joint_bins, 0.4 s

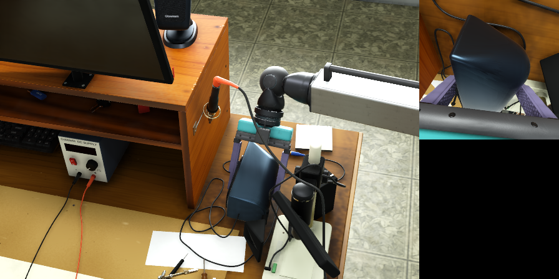R joints 58 86 313 33 -90 75, 607 -613 51, 44 34 -83, -70 71 -7, 101. Torso joints 567. Camera 1164 249 1149, -34 -66 -67, -87 49 -4

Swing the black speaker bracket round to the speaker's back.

139 141 98 120 163 86 181 128
